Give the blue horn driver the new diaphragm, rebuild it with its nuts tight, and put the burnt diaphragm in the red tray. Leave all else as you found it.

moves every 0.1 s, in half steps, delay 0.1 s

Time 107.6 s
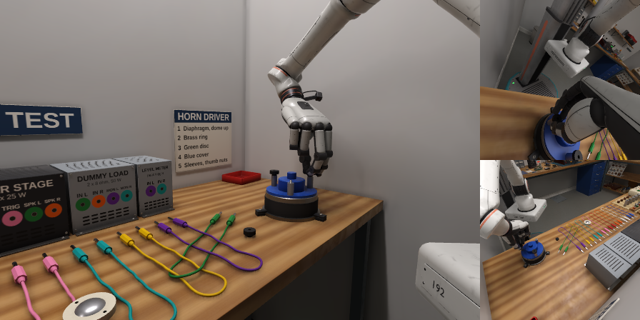C508 R548529428498600501541501409017t522547677i533585678m508585677r486559581l469559573e571430367

R500498497500382497500
R502498496500382497500
R503498497500384497500
R503498497501384499500
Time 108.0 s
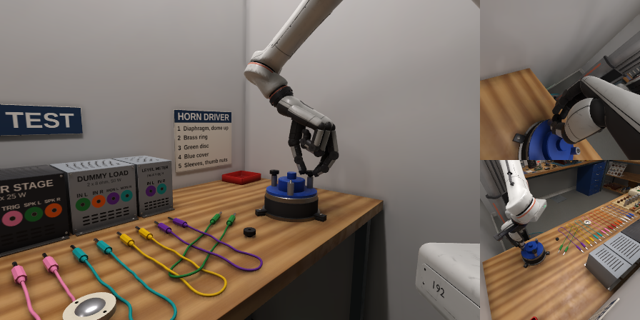C508 R548529427499600499596501473017t522547676i533585678m508585677r486560580l469559572e568422354

R503496497501388499500
R503496497501388499500
R503498497503390500500
R503498497501396501500
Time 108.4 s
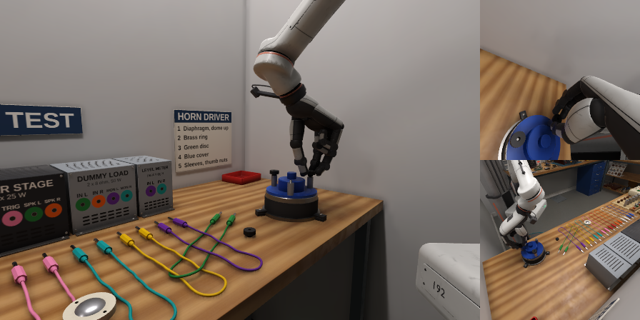C508 R548529427500600499583501555017t522547676i533584677m508585677r486560580l469559572e578412336

R501498499501406501500
R501498499501424501500
R503496500503442500500
R503498500501450501500
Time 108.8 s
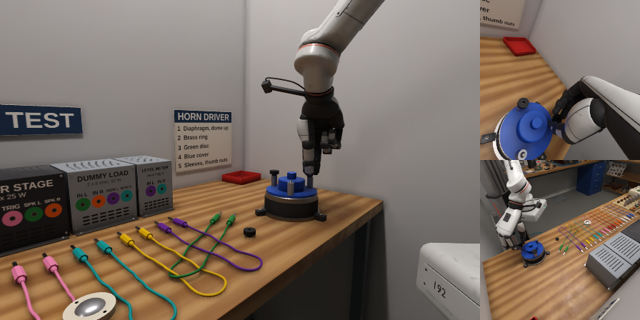C508 R548529427501600499528501596017t522547676i533584678m508585677r486560580l469559572e590408322

R501498499500452503500
R503498500501460501500
R501498501503480503500t498515496r500501499
R501498501501494501500
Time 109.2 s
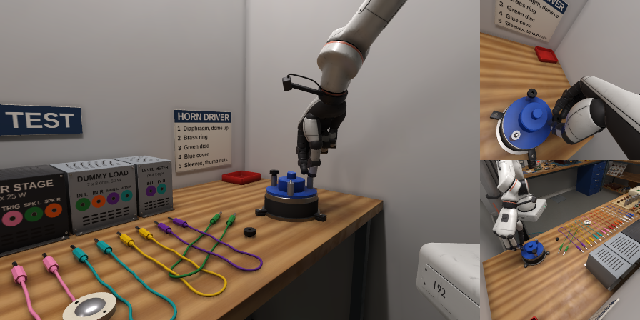C508 R548529427501600499494501600017t522547676i533585678m508585677r486560580l469559572e593407318

hold
hold
Rt499509498i500497499m500497499
R501498501500502500500t500502500i500499500m500499500
R500498500500518500500t500499500i500501500m500501500
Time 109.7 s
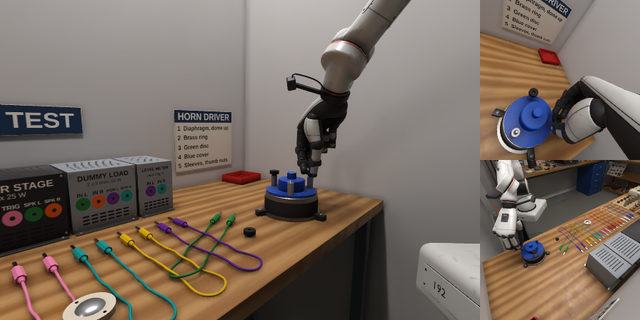C508 R548529427500600500491500600017t521547677i533585678m508585677r486561579l469559572e593407318

R500498500500538500500t500499500i500502500m500502500
R500498500501548499500t500499500i500503500m500502500
R500498500501548499500t500498500i500503500m500502500
R500500500501552499500t500494499i500506500m500505500r500498503l501498503
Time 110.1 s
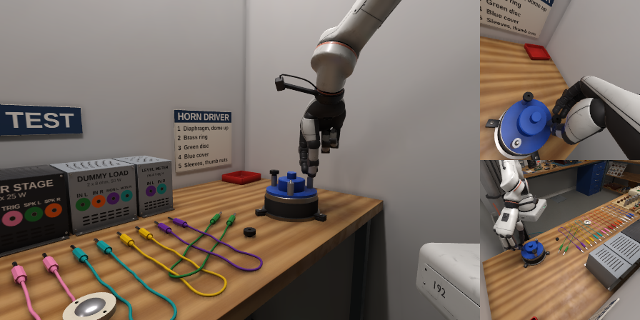C508 R549529427500600500515500599022t521544677i534587678m508587678r486561579l469559572e592408320

R500500500499572499500r500499505l500499505
R499500501499590499500t500497499r500495507l501496506
R499502501499600499500m501502500r500498508l501498507
R499502499499606499500t501501500r500500505l501500504
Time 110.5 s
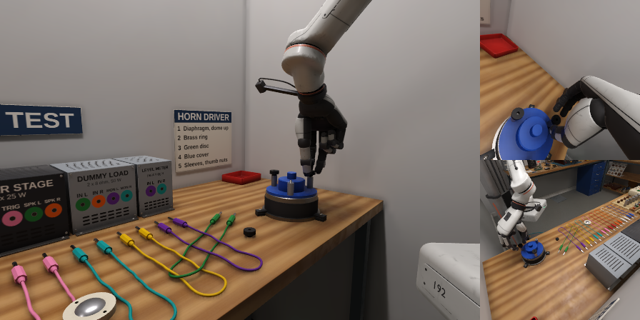C508 R549529428499600500562500578032t521539676i534593678m508592678r486558585l469557577e584409328

R500502497497608497500r500501505l501501504
R500502497497612497500
R499504499497614500500r500500503l500500502
R499504499497614500500r500499502l500499502
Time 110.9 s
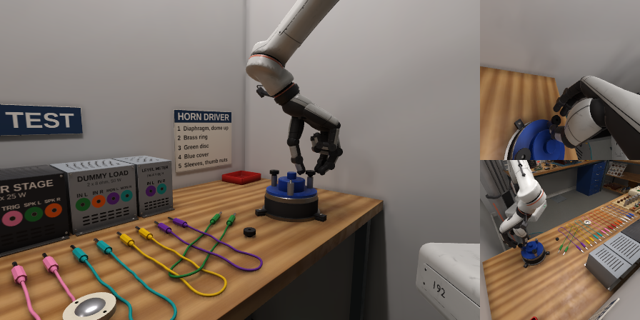C508 R549528427500600501600500507032t522540676i534593678m509593678r486558592l470556583e571417346

R501502499497614500500
R501502499497614503500
R501502499498612504500
R501500499500614503500
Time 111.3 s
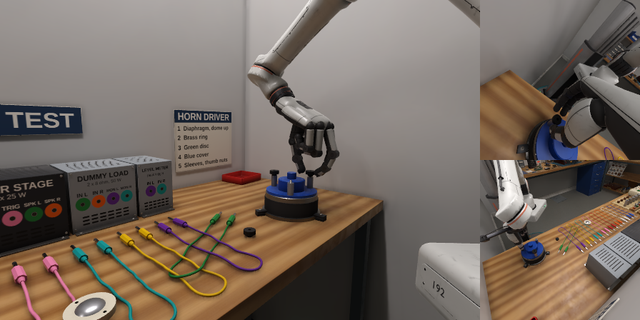C508 R548529427501600501570500428032t522540676i534593678m509593678r486557594l469555585e568428363

R502498496500612503500
R502498496500610503500
R501496499498582504500
R500496500500536506500
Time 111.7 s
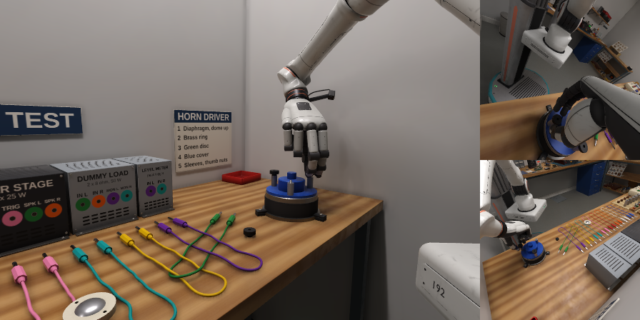C508 R549529427502600500502500400032t522540676i534593678m509593678r486557594l470555585e576430369

R499498499501508504500
hold
Rt500499500
R501498499t500505500i500495500m500494500
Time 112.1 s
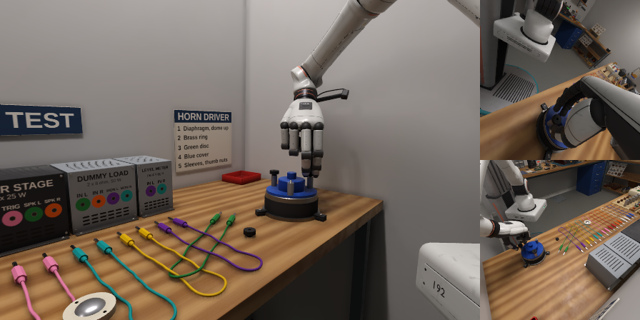C508 R548529427500600500475500403032t522540676i534593678m509593678r486557594l470555585e579429369

Rt500510500i500490500m500490500
Rt500503500i500499500m500499500r500500499l501500499
Rt500498500i500499500m500499500r499500500l501500500
Rt500499500i500499500
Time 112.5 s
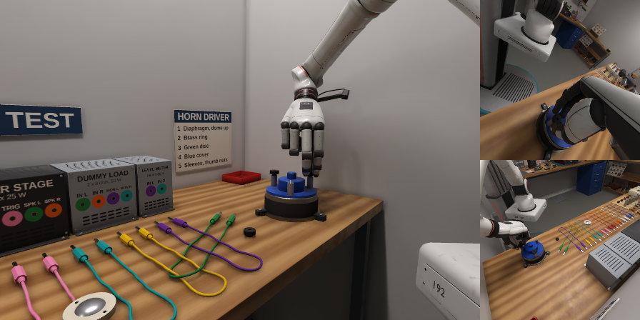C508 R549529427500600500476500403021t522545677i534586678m509587678r486557594l470555585e579429369

Rt500506499i499495499m499495499r500501499l500501499
Rt501513497i499494498m499494498r500500496l501500496
Rt501515496i499493498m499493497r500500496l501501496
Rm500494498r500500496l501501496
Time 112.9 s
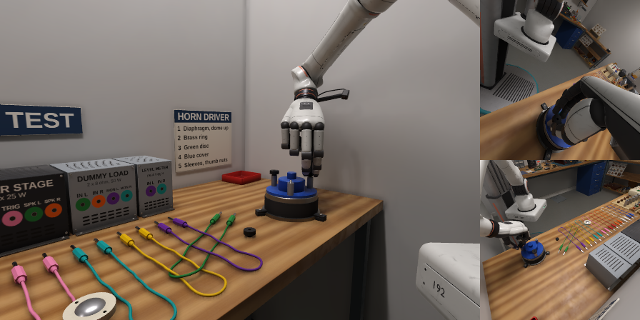C508 R549529427500600500476500403018t522546676i533585677m509585677r486557592l470556583e579429369

Rr500500496l501501496
Rr500501496
Rr500501496l500501497
R500498497500472500500r500501496l500501497
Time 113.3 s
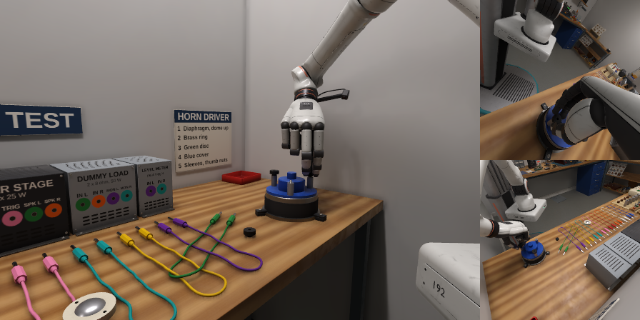C508 R549529427500600500476500403017t522547676i534584677m509585677r486557587l470557578e579429369

R500498497500426500500
R500500497500398500500r500501496l500501497
R499500499500390500500
R499498499500384497500
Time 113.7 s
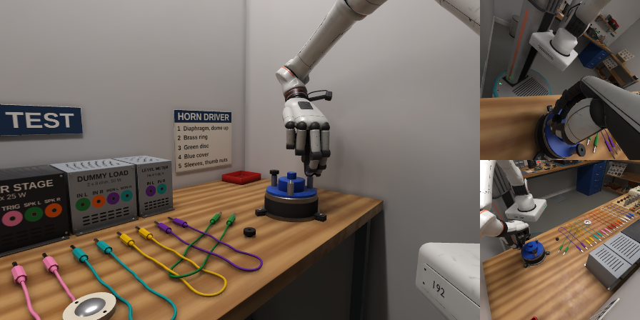C508 R549529427499600500511500401017t522547676i534584677m509585677r486558583l470558575e573430368

R500498497500382497500r499502499l500501499
R500498497500386497500
R500498497500384497500
R501498499503386497500t500513496r500502499
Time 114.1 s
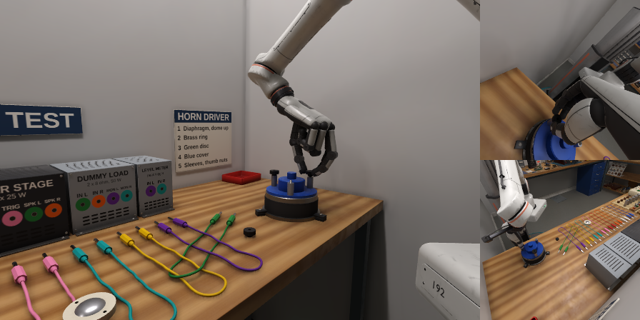C508 R548529427498600499589501454017t522547676i534584677m509584677r486560580l469559573e567425358

R501498499501386499500
R501498499501384499500
R501498499503386500500
R500498497501392501500
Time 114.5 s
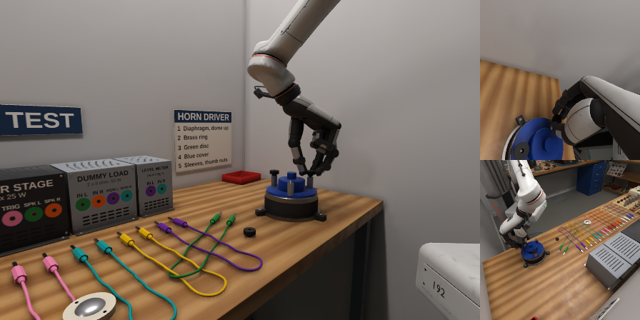C508 R548529428500600499593501537017t521546676i534584677m509584677r486561579l469560572e574414340

R501498499501396501500
R501498499501406501500
R502498496503426503500
R501498499503442503500
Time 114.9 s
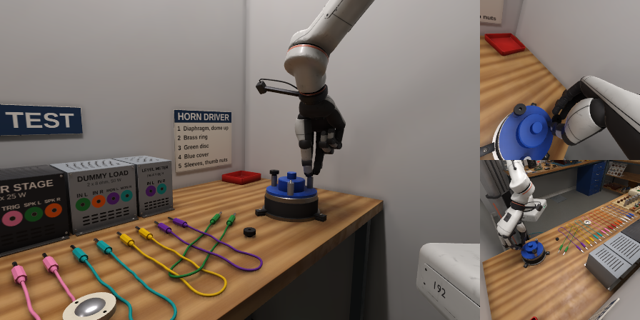C508 R548529427501600498540501592017t521546676i534584677m509584677r486561579l469560572e588408325

R501498499501450501500
R501498499501452501500
R501498499501460501500
R501498499501478501500
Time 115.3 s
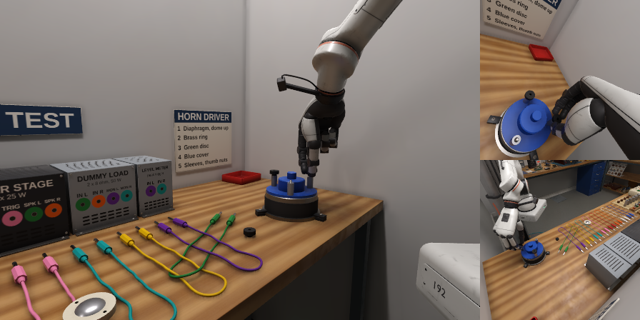C508 R548529427501600499500501600017t522546676i534584677m509584677r486561579l469560572e593408319

hold
hold
Rt500511497i499496499m500496498
R500498500500504500500t500505499i500498499m500498499
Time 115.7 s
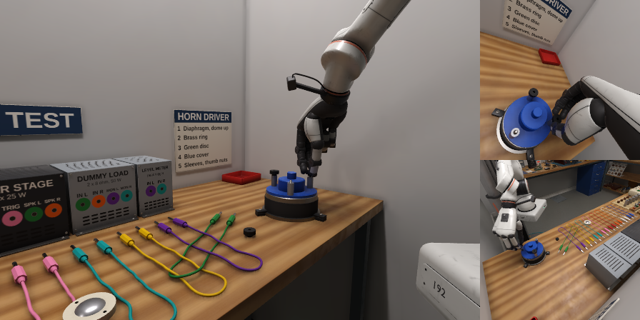C508 R548529427501600500490500600017t522546676i534584677m509584677r486561579l469560572e593407318

R500498500500520500500t500499500i500501500m500501500
R500498500500538500500t500499500m500501500
R500498500500546500500t500498500i500502500m500502500
R500500500500548500500t500498500i500502500m500502500
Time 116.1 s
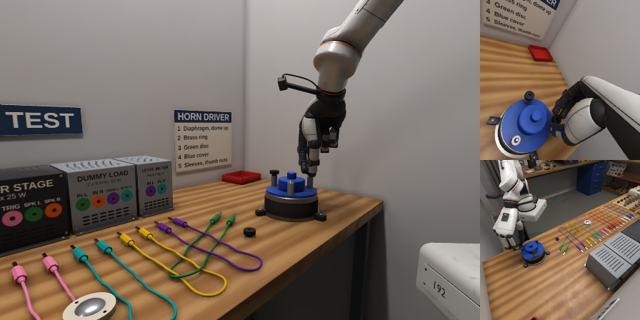C508 R549529427500600500509500600020t521544676i534585678m509586678r486561579l469560572e593408319

R500500500501554499500t500496500i500505500m500505500r500500501l500500501
R500500500500572497500t500496500i500506500m500506500r500500504l500500504
R499500499499590499500r500499506l501497507
R499502499499600499500t500499500r500498505l501497508
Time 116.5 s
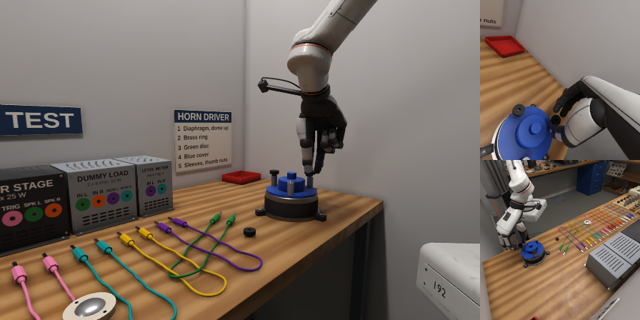C508 R549528427500600500547500588029t521541676i534590677m509591678r486561581l468559574e587408325

R499502499499608499500r500495506
R499502499499612499500r500496506
R499504499496612498500l501500502
R500504497496614498500r500500503l501500502
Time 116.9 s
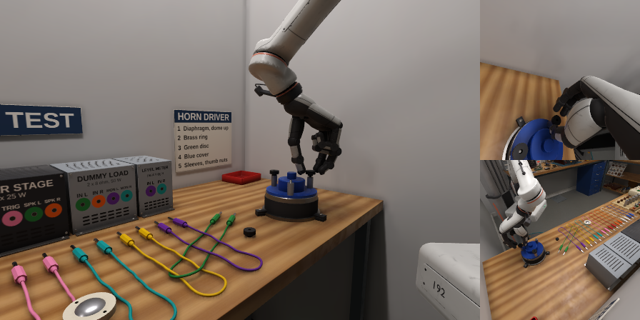C508 R549528428500600502599500517032t521540676i534592678m509593678r486556590l469556582e574415341

R500504497497614500500r500501502
R500502497499614501500r500501502l500499502
R501502499497616503500
R501502499497614503500
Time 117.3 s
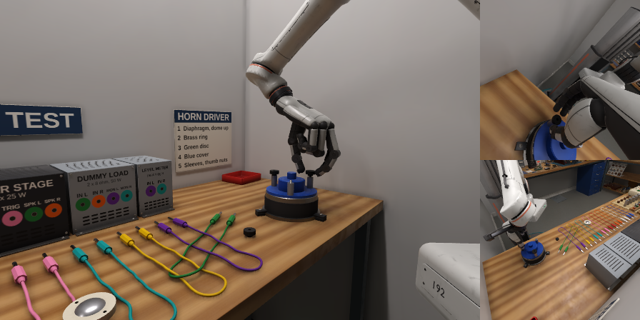C508 R548529427501600501577500436032t521540676i534593678m509593678r486557593l469556584e567426359

R501500499500612503500
R500500497500614503500l501500500
R500498497498610504500
R501498499500582506500
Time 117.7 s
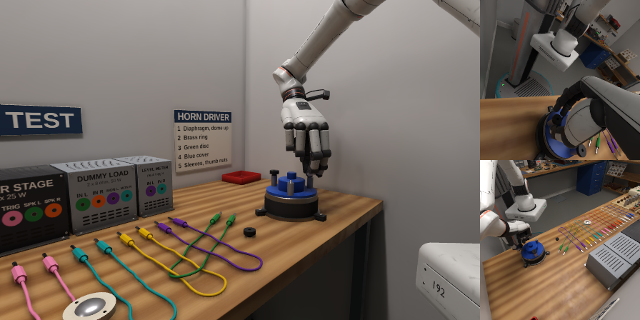C508 R548529427502600500501500400032t521540676i534593678m509593678r486557593l470555585e573431369

R501496499501536504500
hold
hold
Ri500501500
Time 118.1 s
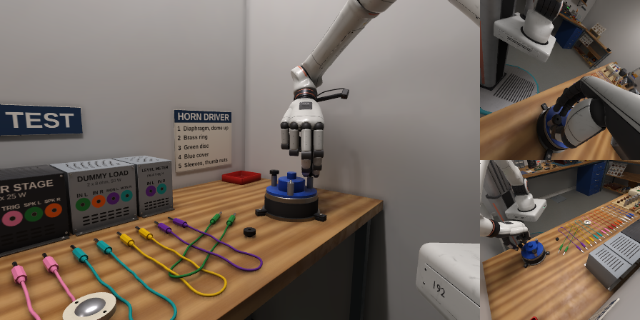C508 R549529427501600500475500403032t521540676i534593678m509593678r486557593l470555585e579429369

R500498500t500505500i500496500m500494500
R501498501t500510500i500490500m500490500
Rt501503500i499499500m500499500l500500499
Rt500499500i499500500m500501500l500500499
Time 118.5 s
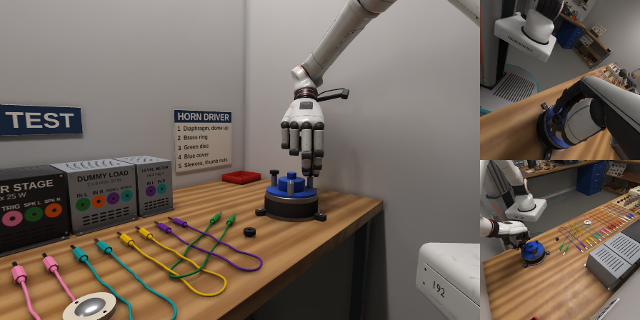C508 R549529428500600500476500403020t521546676i534587678m509587678r486557593l470555585e579429369

Rt500502499i500499500m500497499
R500500497500492500500t501509498i500494499m500493498r500501497l500500498
R500500497500454500500t501514496i499492498m500491497r500500496l501501496
R499498499500412500500t501513496r500500496
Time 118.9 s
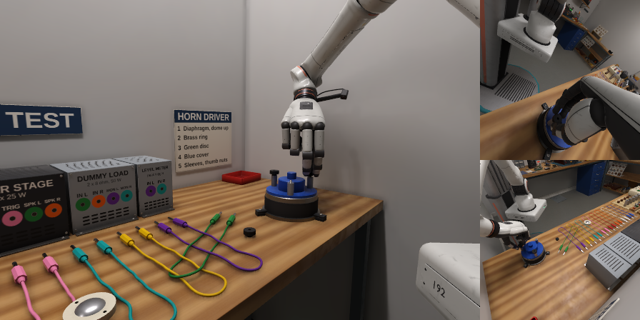C508 R549529428500600500483500401018t521547676i534586677m509587678r486557592l470556583e579429369

R497498497500390500500r500500496l501501496
R497498497499386499500t500512497r500500496l501501497
R499498499500384497500r500501496l500501497
R499498499500380497500r499501496l500501497
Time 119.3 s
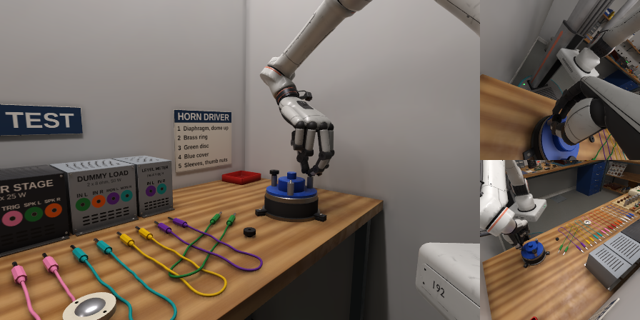C508 R548529428498600500560501420017t522548676i533585677m509586677r486557586l470557578e570430366

R500496497500380497500
R500496497501382499500r499501496l500501497
R499496496501382499500
R499496496501382499500r500501497l500501497
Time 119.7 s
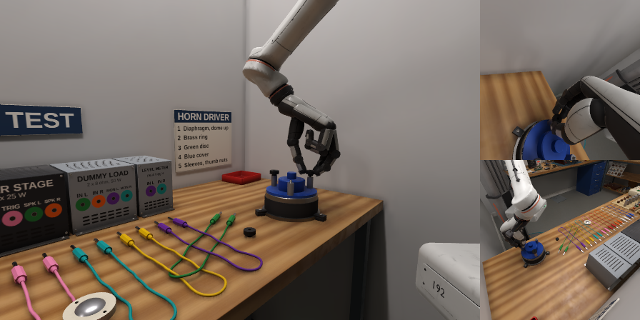C508 R548529428499600499600501496017t522547676i533585677m509586677r486558582l469559574e569421352

R502496496503386500500r500502498
R502494496503392500500
R502492496503426500500
R502492496503470500500
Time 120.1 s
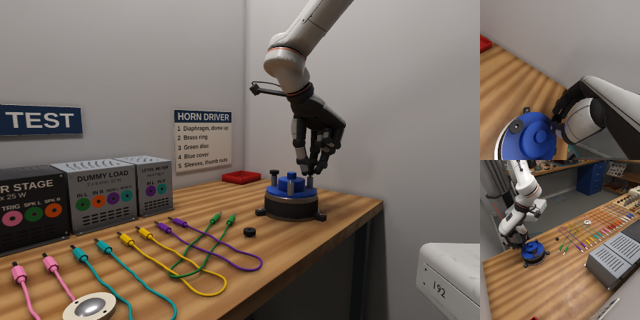C508 R548528427501600499571500571017t522547676i533585677m509586677r486560580l469559572e580411333

R499492499
R499490499t499512497r500501499
R501490499t498508498i500498500m500496499
R501488499
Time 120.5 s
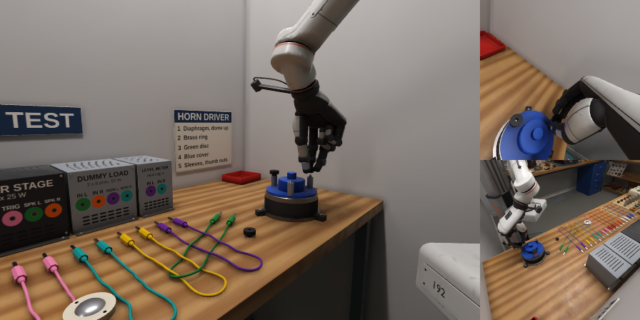C508 R548527427500600500566500575017t522547676i533585677m509586677r486560579l469559572e583410329

hold
R499496499
hold
R500498500
hold
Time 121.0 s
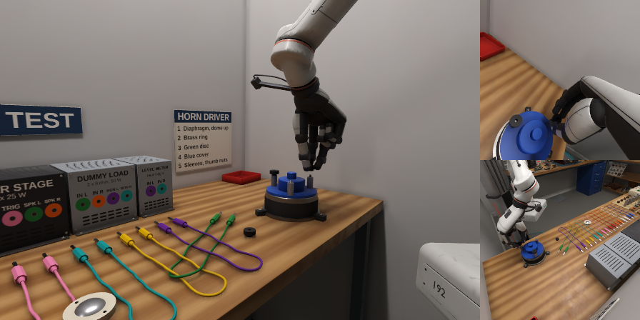C508 R548525427500600500566500575018t521547676i534585678m509587678r486561579l469559572e584409328

R504490502500504500500t500506498
R507478504500508500500
R518476516500520500500t500505498i500498499
R532486528500534500500m500496498
R540500536500544500500t500506498
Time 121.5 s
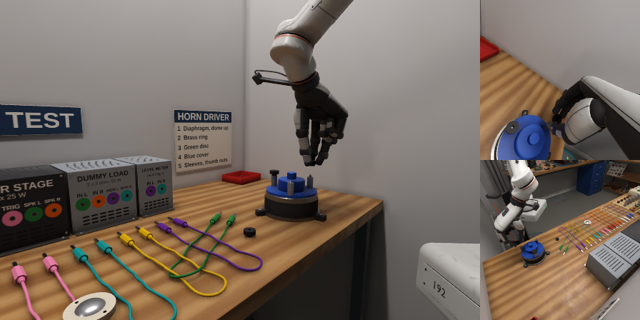C508 R550522429500600500572500569018t521547676i534585678m509586678r486561579l469559572e584410329

R540510536500550500500t500508498
R537522531500556500500m499495498
R532530525499556499500
R526538519500554497500
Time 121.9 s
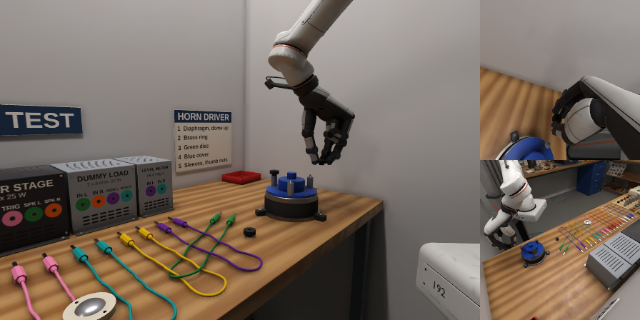C508 R559524436499600500593501538018t521547676i534585678m509586678r486561579l469559572e578413341

R522544515501556499500i499497499m500495498
R517548509501556499500
R514550506500554500500
R510554505500552500500
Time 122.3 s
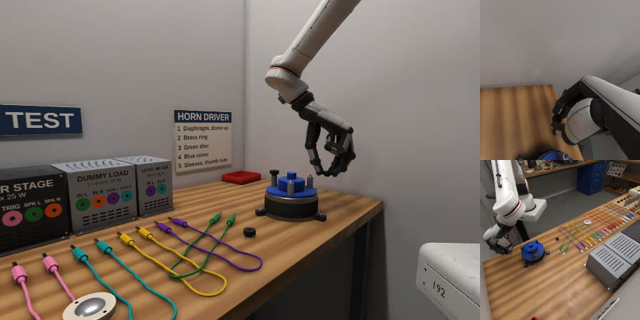C508 R564533440500600500600500495017t521547676i534585677m509586678r486561579l469559572e573421356

R508556503500548500500
R504554502500536500500
R501552499500524500500
R500540497500512500500
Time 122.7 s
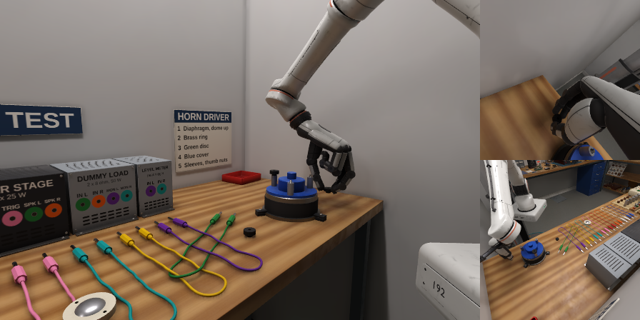C508 R565546441500600500592500460017t521547676i534585677m509586678r486561579l469559572e570431368

R501530499
R501516499500500503500t499506498i499498499
Rt499504499i500499500m500496499
Rr499500500
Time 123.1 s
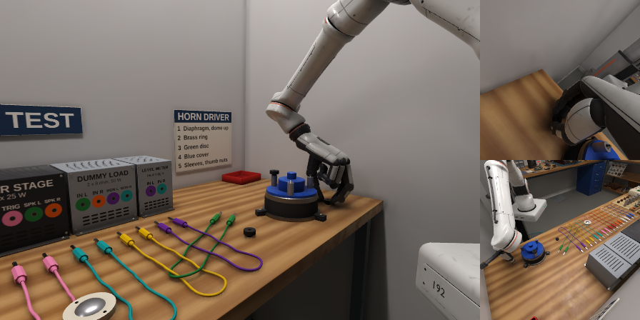C508 R565553441500600499589500455017t521547676i534585677m509586678r486561579l469559572e569435372

hold
hold
Rt500502500m500499500
R501498499t500499500i500501500m500501500r501500500
R501496499m500501500
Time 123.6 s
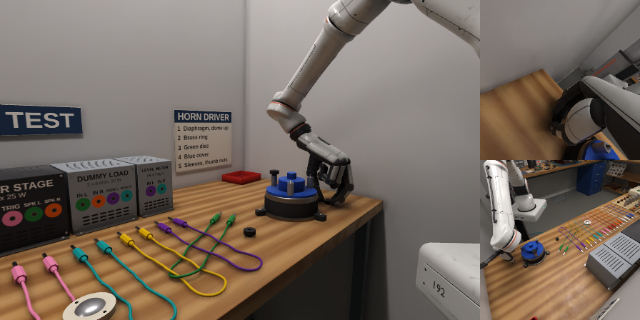C508 R565553441500600499589500455018t521546676i534585678m509586678r485561579l469559572e569435372

Rt500498500i500502500m500502500
R499494499t500498500i500503500m500502500
R499494499t500496500i500504500m500504500
R499480499t500497500i500505500m500505500r500498503l500499502
